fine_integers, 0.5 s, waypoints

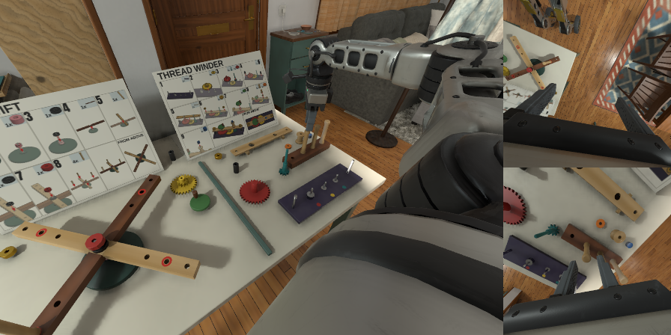R 382 -600 143, 0 0 -100, 61 -79 0, 36. L 340 406 546, 0 0 -100, 0 100 0, 110. Base. Head -45 44. Camera 98 -58 504, 51 -51 -69, -71 -71 0
38184,-60006,14305,29730,10116,-42,3617,33958,40569,54648,-29,31404,-3,11000,0,0,0,-7842,7622

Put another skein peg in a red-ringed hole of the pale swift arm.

38193,-59871,9358,29731,10107,-37,3617,33958,40567,54650,-29,31405,0,11000,0,0,1,-7813,7616
